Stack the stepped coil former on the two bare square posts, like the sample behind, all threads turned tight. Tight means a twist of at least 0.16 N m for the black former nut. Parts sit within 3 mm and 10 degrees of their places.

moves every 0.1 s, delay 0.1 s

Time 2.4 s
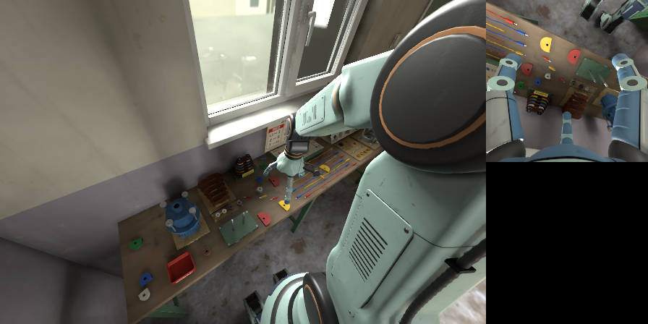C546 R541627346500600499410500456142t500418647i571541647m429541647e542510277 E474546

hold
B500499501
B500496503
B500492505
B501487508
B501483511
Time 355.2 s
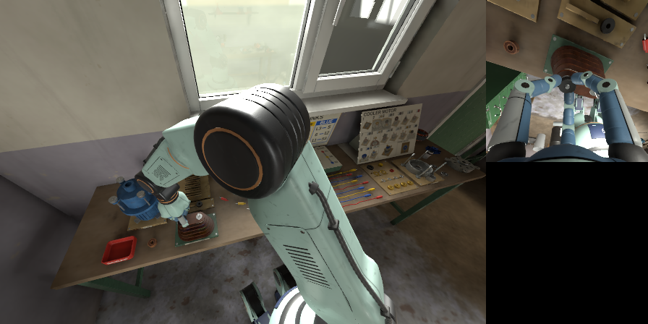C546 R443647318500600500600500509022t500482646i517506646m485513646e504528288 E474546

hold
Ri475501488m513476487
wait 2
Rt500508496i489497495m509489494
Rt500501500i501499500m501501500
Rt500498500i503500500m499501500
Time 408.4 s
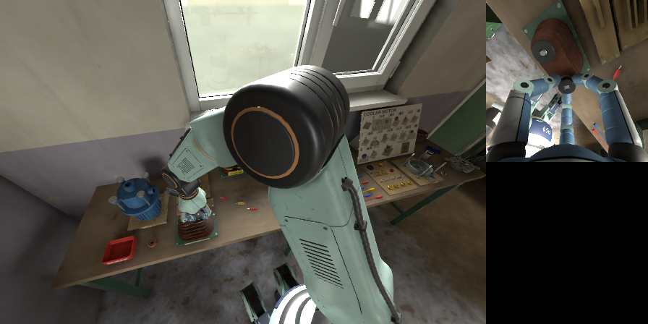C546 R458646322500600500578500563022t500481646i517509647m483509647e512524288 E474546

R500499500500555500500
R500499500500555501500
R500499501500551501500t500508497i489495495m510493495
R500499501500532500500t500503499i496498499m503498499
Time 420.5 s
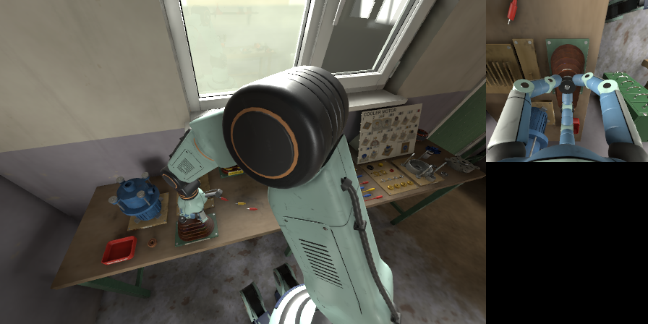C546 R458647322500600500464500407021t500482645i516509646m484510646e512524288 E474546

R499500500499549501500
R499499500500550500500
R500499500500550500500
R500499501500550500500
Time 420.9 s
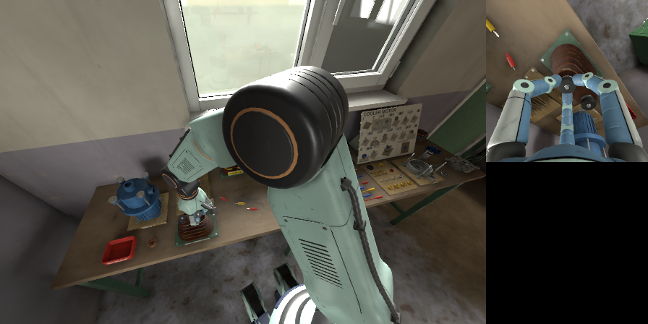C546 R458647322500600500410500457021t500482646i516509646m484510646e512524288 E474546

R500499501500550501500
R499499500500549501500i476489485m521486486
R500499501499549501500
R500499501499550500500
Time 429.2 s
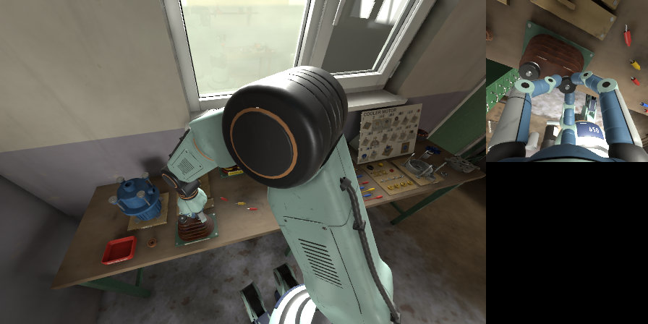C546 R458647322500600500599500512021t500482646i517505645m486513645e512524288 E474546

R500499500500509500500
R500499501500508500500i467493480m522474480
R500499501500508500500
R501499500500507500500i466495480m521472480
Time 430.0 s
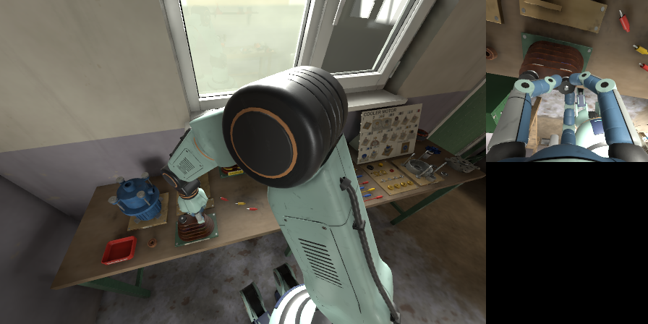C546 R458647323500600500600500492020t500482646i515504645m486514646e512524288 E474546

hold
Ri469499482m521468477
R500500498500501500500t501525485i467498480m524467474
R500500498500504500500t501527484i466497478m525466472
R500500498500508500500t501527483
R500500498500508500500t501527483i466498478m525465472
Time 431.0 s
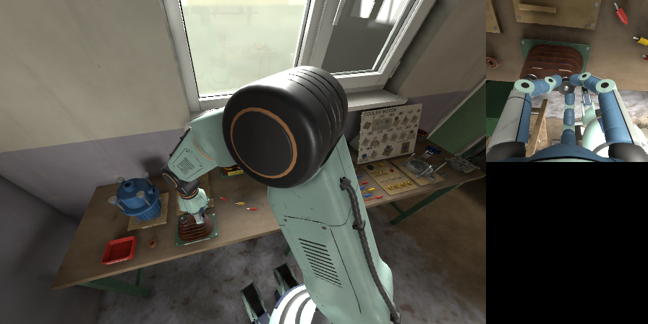C546 R458647323500600500598500481020t500482645i514505645m485514646e512524288 E474546

R500500498500502500500
Rt501527483i466502480m523461470
hold
Rt501521488i473500485m521468477
R499499497t500507497i491499497m509489495
Rt500499500i501500500m499500500
Rt500497500i502502500m497501500
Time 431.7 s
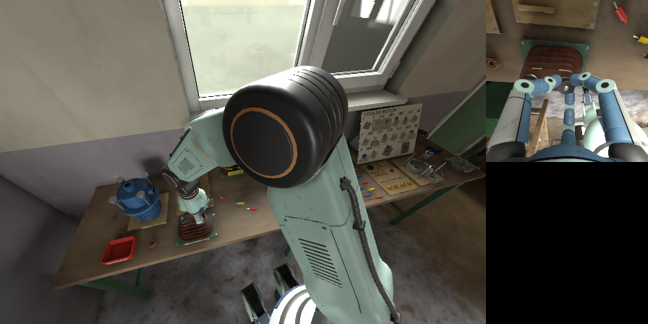C546 R458647323500600500598500480021t500482646i515505645m486515646e512524288 E474546

Rt500495500i503503499m494501500
Rt500492500i506508500m491501500
Ri507509501m492499501
Ri506508501
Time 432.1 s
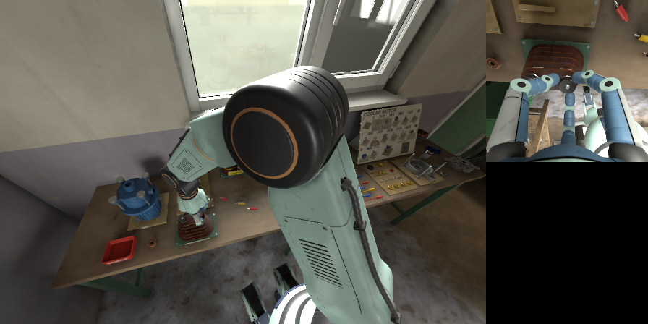C546 R458646322500600500598500479031t500476646i520508645m481516646e512524288 E474546

Ri502503501m498498500
Rt500500501
hold
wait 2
R500494500
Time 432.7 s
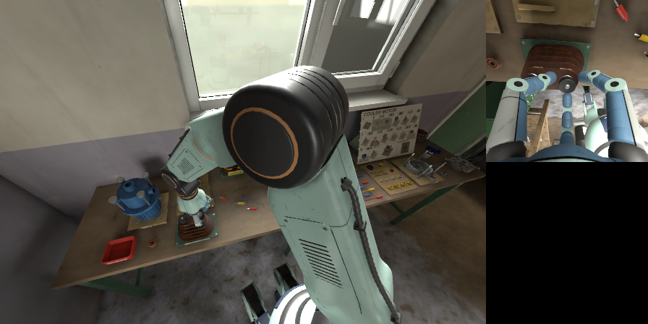C546 R458646322500600500598500479040t500472647i525514646m476514646e512524288 E474546

R501486500t500494499i505503500m495502500
R504476499500497500500t500486499i511507500m488506500
R507468499500493500500t500487500
R515466497500486500500i507504500
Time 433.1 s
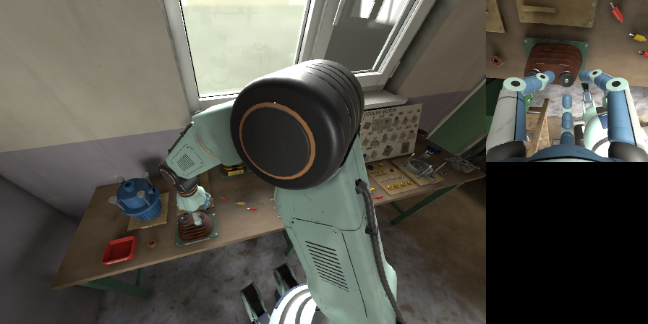C546 R459641322500600500598500481050t500467646i529516647m472516646e515521285 E474546

R523467495500478500500
R530470494500472500500
R535473494500468499500
R534475495500468499500
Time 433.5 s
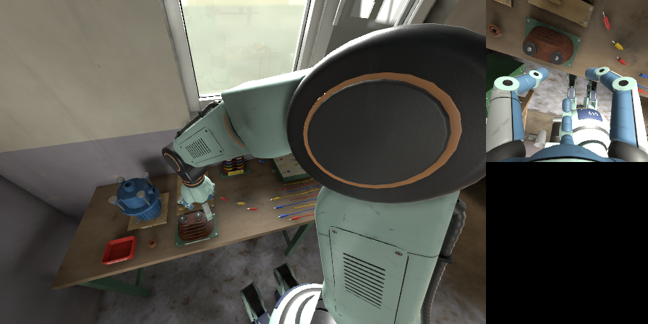C546 R468626320499600500599501511066t500459647i535520647m465520646e527514278 E474546

R530478495500472499500
R521484496500479499500
R513490497500487499500
R506496499499494499500
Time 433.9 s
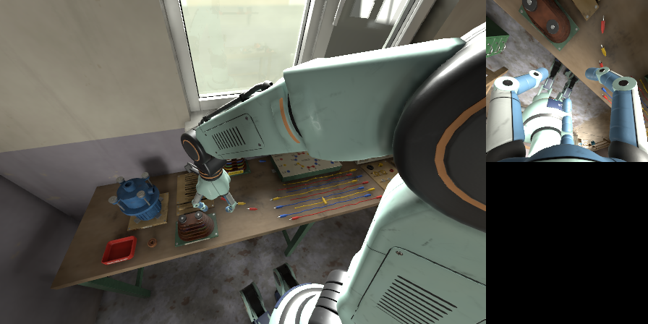C546 R481617318499600501586500551066t500459647i535520647m464520646e539510269 E474546

R502499500
hold
R500500500500500500500
hold
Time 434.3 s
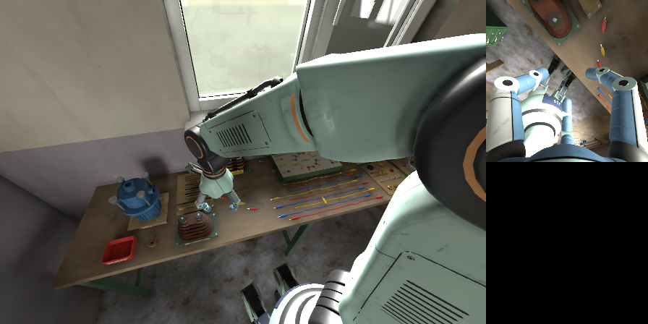C546 R482615318500600500583500555066t500459647i535520647m464520646e540509268 E474546

hold
hold
hold
hold
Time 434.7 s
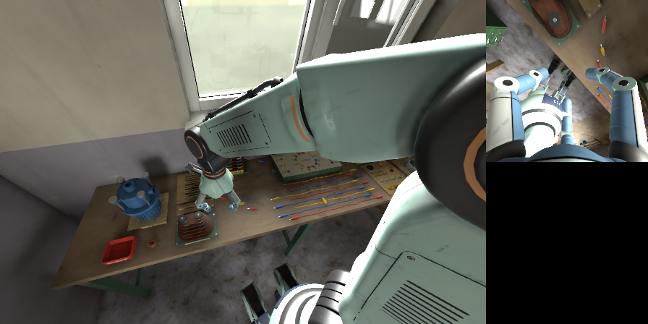C546 R482615318500600500583500555066t500459647i535520647m464520646e540509268 E474546

hold
hold
hold
hold
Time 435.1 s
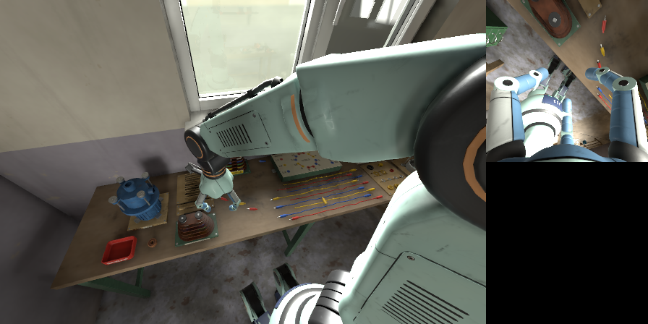C546 R482615318500600500583500555066t500459647i535520647m464520646e540509268 E474546

done
